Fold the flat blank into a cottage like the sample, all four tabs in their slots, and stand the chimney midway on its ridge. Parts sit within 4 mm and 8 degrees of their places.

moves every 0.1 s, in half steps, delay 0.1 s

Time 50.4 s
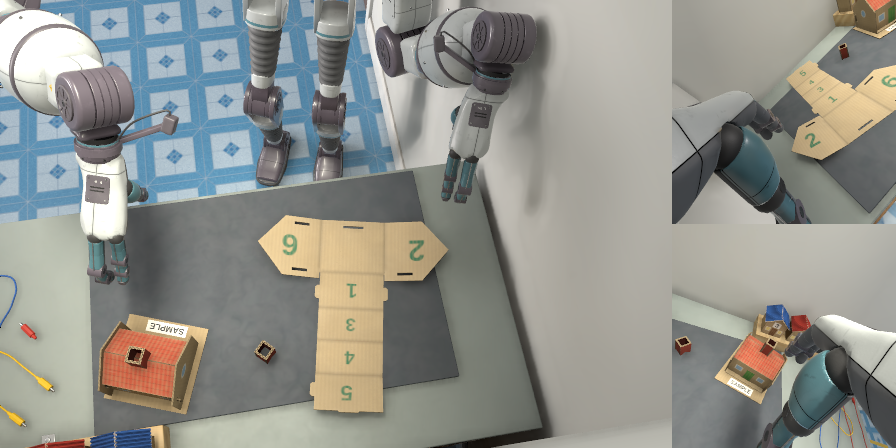C569 R424753342500600499485499401119t521486652i530630654m506630655e356742448 L564775390499600500515500599119t521513652i530370654m506370654e549809478

hold
B500499501
B501497504
B502493507
B503489511
B504486514
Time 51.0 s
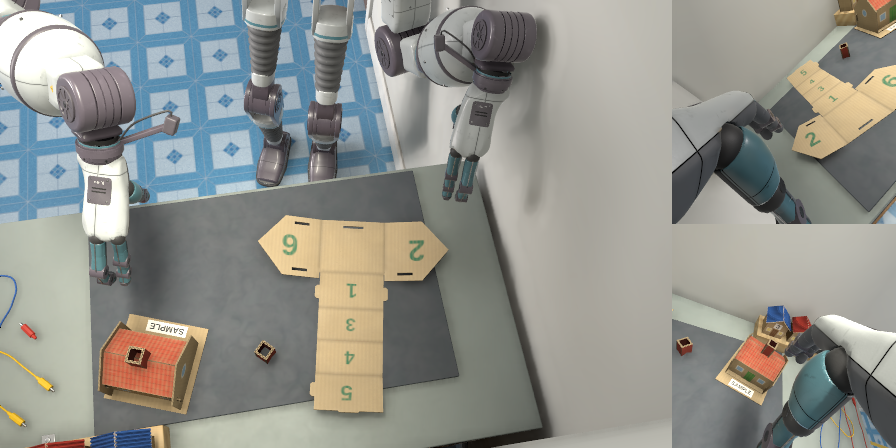C569 R425753341500600499486499401119t521486652i530630654m506630655e355742446 L565775391499600500514500599119t521513652i530370654m506370654e548809478

B504483518
B505480521
B506477525
B507474528
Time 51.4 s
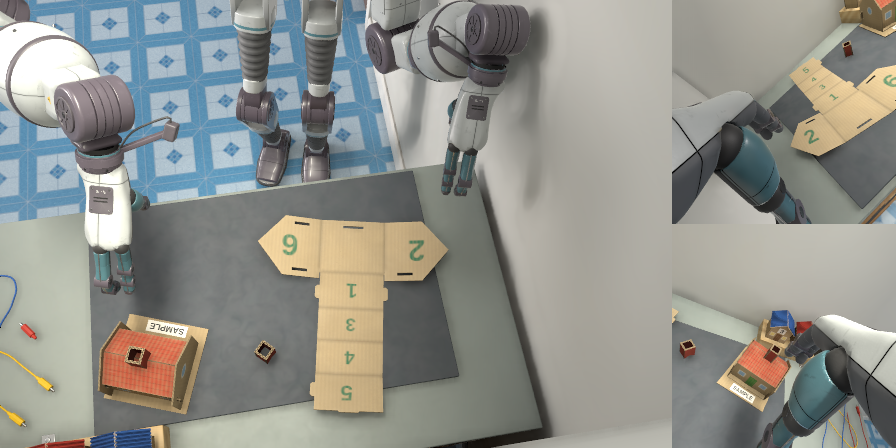C569 R426753337500600500491500400119t521486652i530630654m506630655e352742439 L563775394499600500509500600119t521513652i530370654m506370654e542809481

B508472530
B509470532
B510467535
B510465537
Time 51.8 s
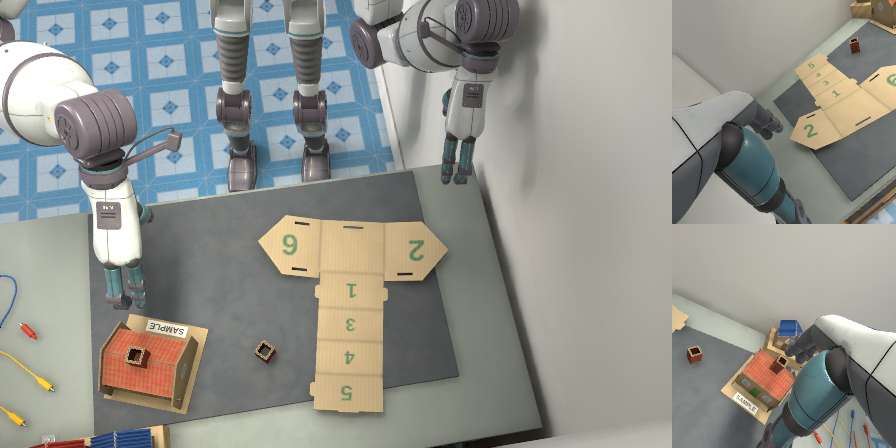C569 R430753331500600500499500400119t521486652i530630654m506630655e347742426 L562775399499600500500500600119t521513652i530370654m506370654e533809484

B511464539
B511463540
B511462541
B511461542
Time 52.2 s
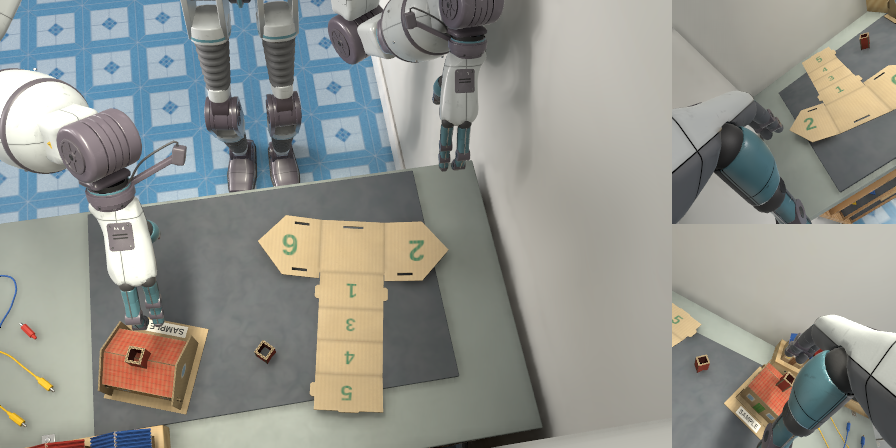C569 R436753324500600499511500401119t521486652i530630654m506630655e343742408 L559775406499600499489500599119t521513652i530370654m506370654e521809487

B512460543
B512460543
B512460542
B511461542
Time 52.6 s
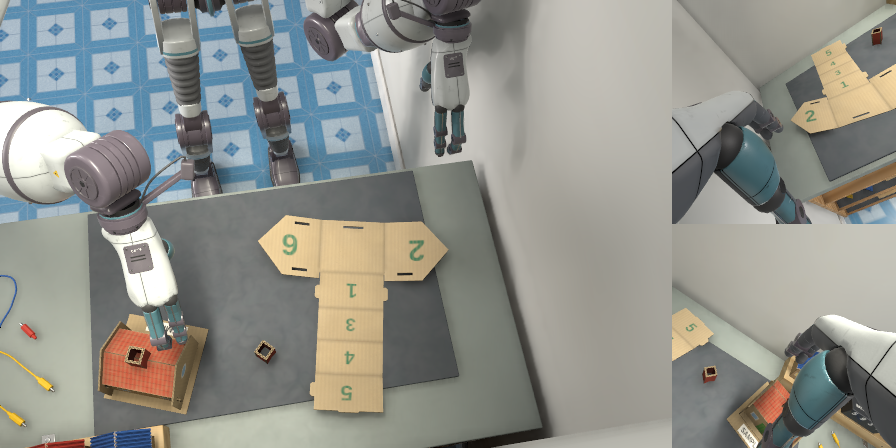C569 R444753316500600499523500403119t521486652i530630654m506630655e340742388 L555775414499600499477500597119t521513652i530370654m506370654e507809489

B511462541
B511463540
B511464538
B510466537
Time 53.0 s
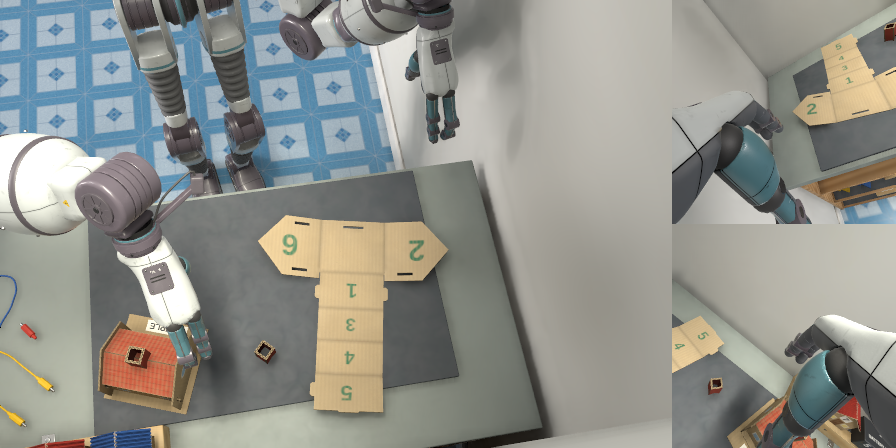C569 R452753310500600499535500406119t521486652i530630654m506630655e340742369 L550775420499600499465500594119t521513652i530370654m506370654e494809490

B509468535
B508470532
B508472529
B507474527
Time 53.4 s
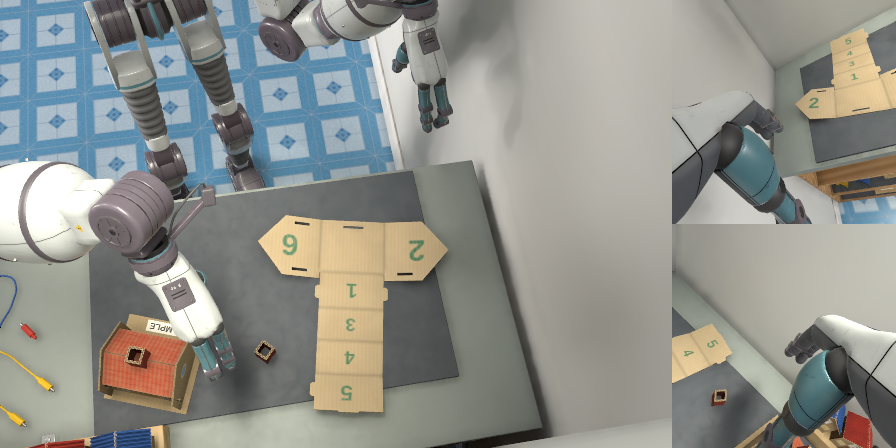C569 R459753305500600500544500410119t521486652i530630654m506630655e342742352 L546775425499600499455500589119t521513652i530370654m506370654e482809489

B506477524
B505481521
B505484518
B504487514
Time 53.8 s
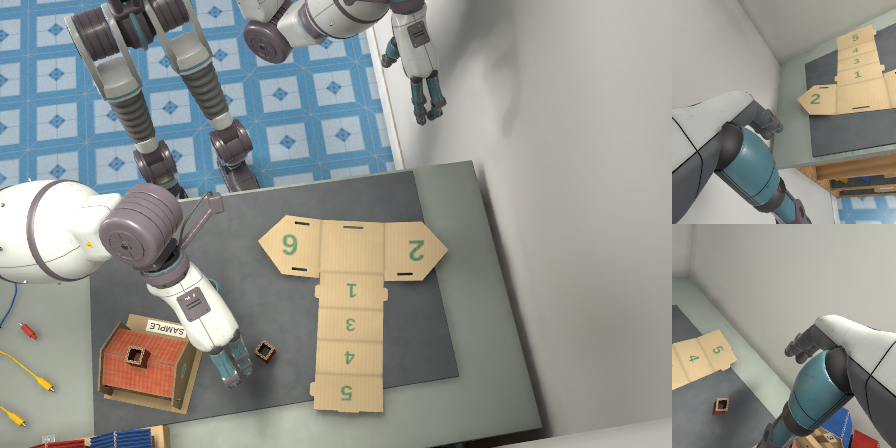C569 R464753302500600500551500414119t521486652i530630654m506630655e345742341 L542775429500600499449500586119t521513652i530370654m506370654e474809487

B502490510
B501493507
hold
hold
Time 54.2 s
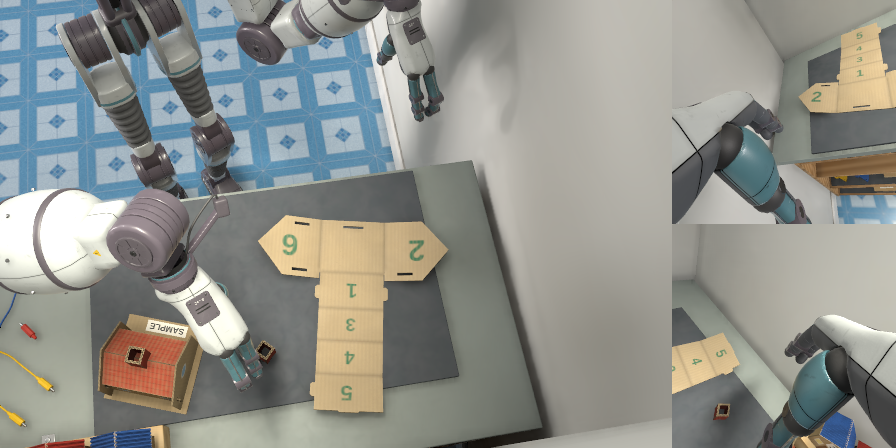C569 R467753301500600500554500416119t521486652i530630654m506630655e346742336 L541775430499600499446500584119t521513652i530370654m506370654e471809486

hold
hold
hold
hold
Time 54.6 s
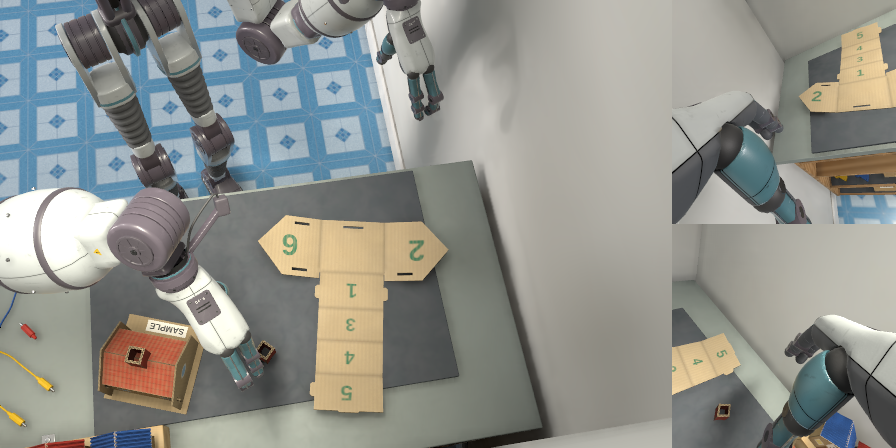C569 R467753302500600499554500416119t521486652i530630654m506630655e346742336 L541775431499600499446500584119t521513652i530370654m506370654e471809486

hold
Lt500503499i500496498m500499499
Lt499512495i500484492m500491495
Lt500522487i500478486m500483489
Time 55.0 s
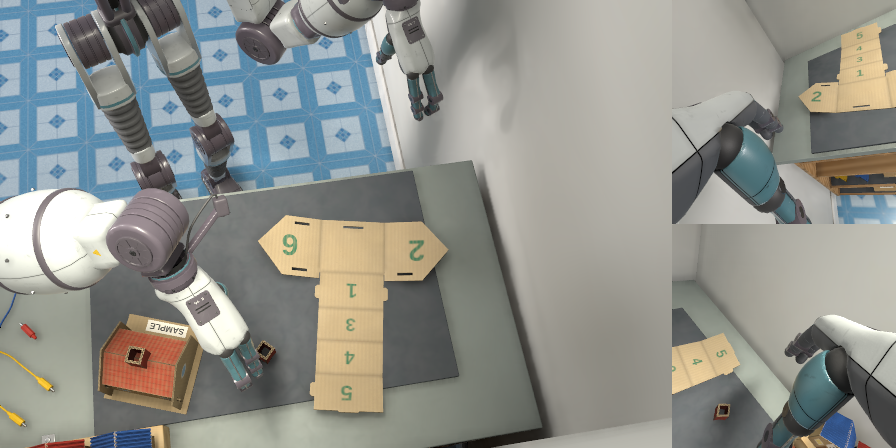C569 R467753302500600499554499416119t521486652i530630654m506630655e346742336 L540775430500600499446500584119t521514652i530370653m506370654e471809486

Lt504526482i500476481m500475482
Lt499519484i500484484
Lt498510490m500491491
Lt496504495i500496496m500494494
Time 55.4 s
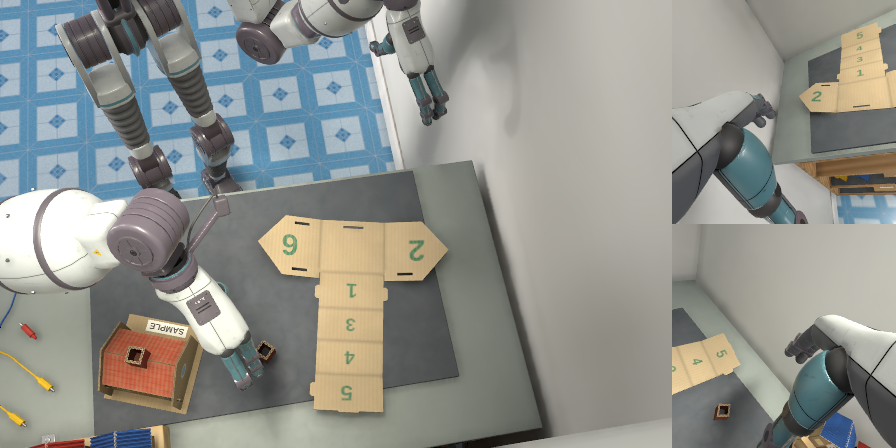C569 R467753302500600499554500416119t521486652i530630654m506630655e346742336 L541775430499600499446500584119t523541635i530344635m506346638e471809486

Lt500502498
Rt500501500i500499500m500499500 Lt501499500i500500501m500500501
R511508502502494500500t500504501i500496501m500496500 L510510481503506495500t501495503i500504504m500506506e519500533
R525518501506486499500t500507501i500493501m500492500 L526524460505514487500t501492507i500508507m500510509e546494572
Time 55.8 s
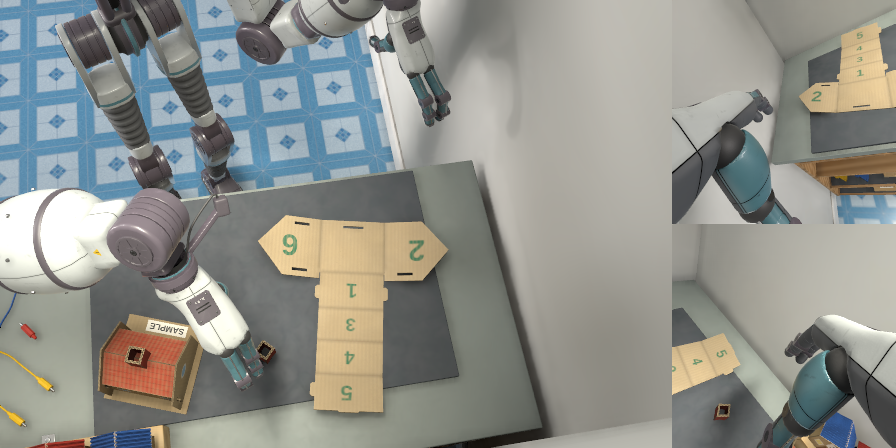C569 R467753302500600499554500416119t521487652i530629654m506630655e346742336 L541775430499600499446500584119t521544631i530340631m506341633e471809486

R543532501511478496500t500509501i500491501m500490500 L537542435510524481500t500490509i500511509m500511509e561488585
R555540498515474493500t500511500i500490500m500489500 L541556415513530477500t500489509i500511509m500505504e554486554
R564552492526476488500t500511500i500490500m500489500 L532564401518536478500t500496504i500505504m500505504e544484515
R569570487542482485500t500511500i500490500m500489500 L516568394521538481500i500504503m500502502e541486489
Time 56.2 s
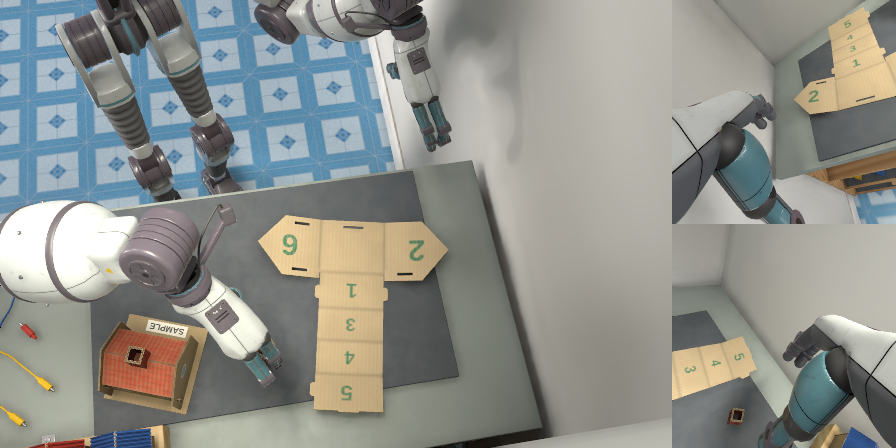C569 R475759302502600507565504424101t522497653i530618655m506619654e350744337 L548782418512599507459499591119t521534640i530351641m506352643e482807499

R571570487555496488500t500511500i500490500m500489500 L502550395516538486500e539484473
R570572493561510497500t500511500i500489500m500489500 L494534403508536490500t500499500e531486465
R574562501555524509500t500511500i500490500m500489500 L495520399496536493500t500498500e520488461
R575558504543534519500t500510500i500490500m500489500 L501520391487534495500t500499500m500501500e512490459
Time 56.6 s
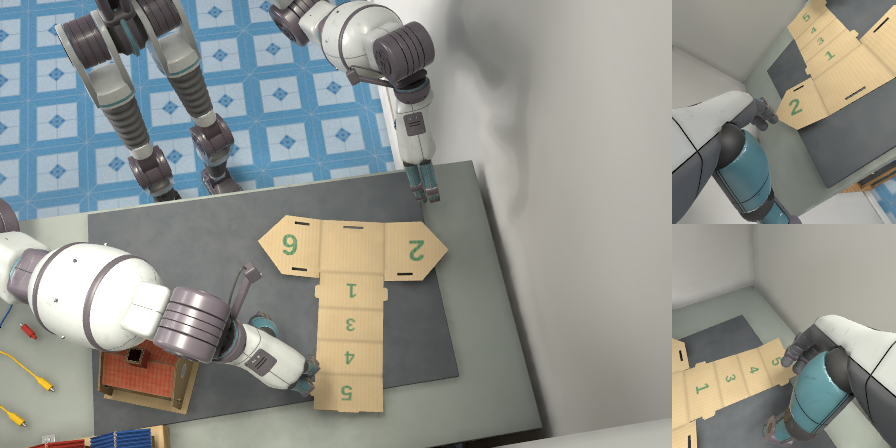C569 R490773302507590543570526433074t522511653i530605655m506605654e366749339 L550793397526596514484490598119t522532641i530355643m506354645e490804494

R575564498524538526500t500510500i500489500m500489500 L507532390482528502500t500496502i500504502m500503501e502492453
R576576484506540527500t500509500i500489500m500489500 L511550391482518512500t500498501i500500501m500501500e494494444
R569578469491538522500t500509500i500489500m500489500 L506560403485508526500t500496502i500501501m500501501
R559574461481532514500t500509500i500494500m500493500 L499562420491498535500t500501500i500498499m500498500
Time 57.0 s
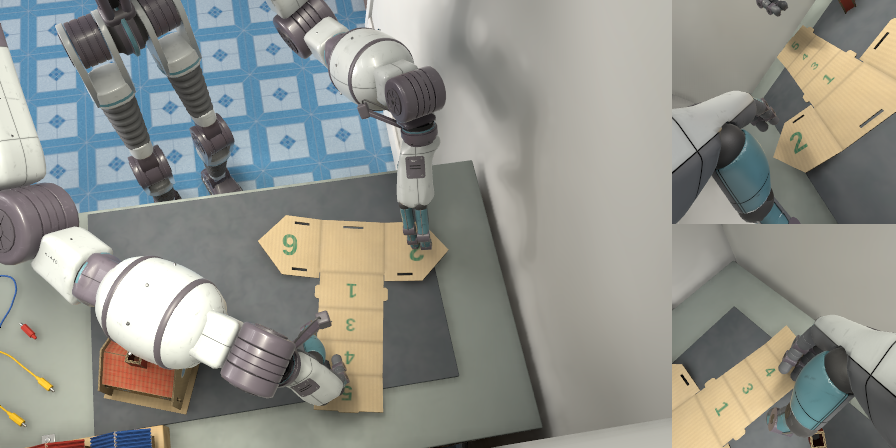C569 R506787302507579560545551427049t521523653i530592655m506591655e390745343 L551800374525597501504498600119t521529643i530357645m506356645e492801483

R541562463477524507500t500509500i500494500m500495500 L492552444495496536500t500501500e501490455
R527544472480516504500t500500499m500499500 L488536464498496529500e517488482
R514522481486508501500t501509498i500489498m500495499 L492518481497496517500e520490498
Rt500501500i500498500m500498500
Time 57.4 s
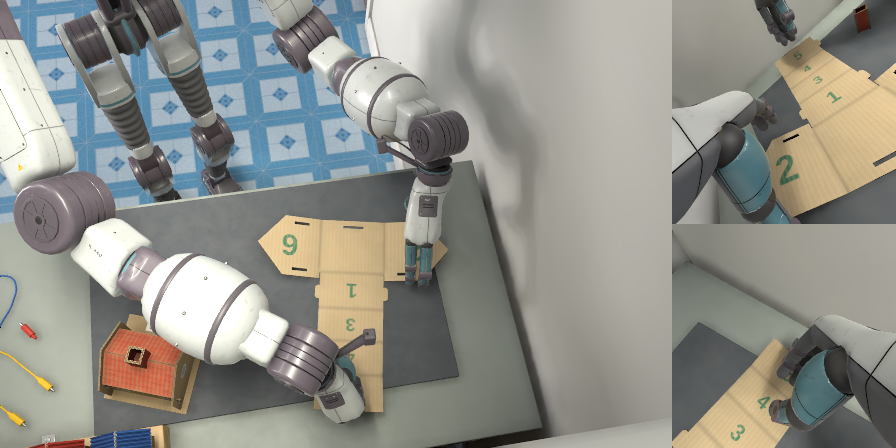C569 R516801294511586550527546415031t522532653i530584655m506584655e402744348 L549811361502600498502502600119t521529643i530355644m506355645e493799474

Rt500502501m500498500 L500502500
Rt500501500i500499500m500499500 L500502500500500500500
Rt499500500i500502500m500501500 L500500498
Rt499501500i500501500m499500500
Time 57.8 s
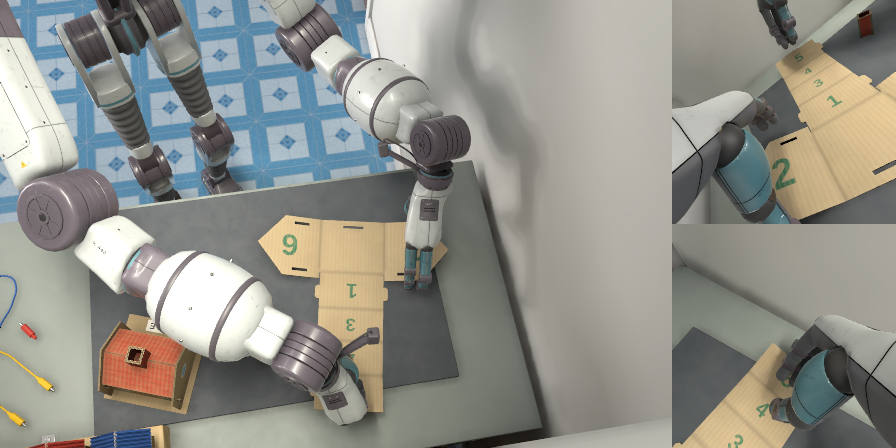C569 R517801293512588547526543413026t522534653i530580655m506581654e403744348 L548812360499600497501503600119t521529643i530355644m506354645e494799474

Rm500501500 L500502500t500498501i500502501m500504502
L500506500t500495503i500504503m500506503
L500508500i500504503m500505503
L502510498500502500500i500504503
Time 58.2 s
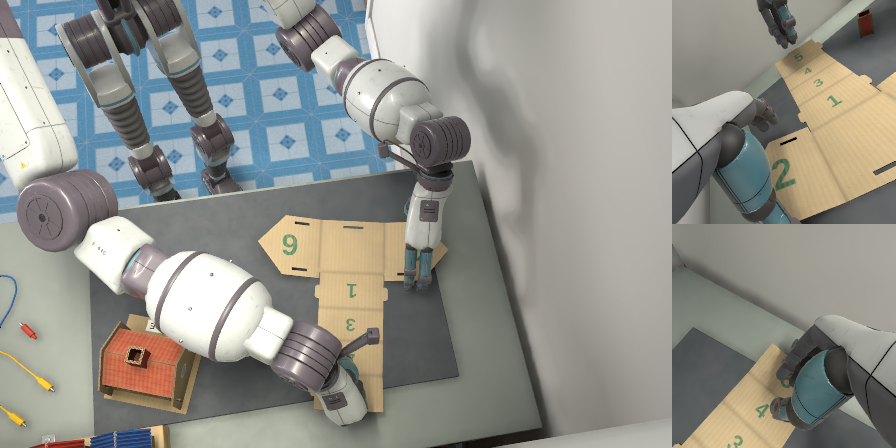C569 R517801293512588547526542413026t521535653i530581655m506582654e403744348 L548813360499600498501502600119t521527644i530357645m506358647e494798474

Rm500499500 L502510498t500497501i500502500m500501500
L502508498t500503498i500500501m500500501
L500508498t500501500i500500501
L500510498t500496501i500503501m500502500
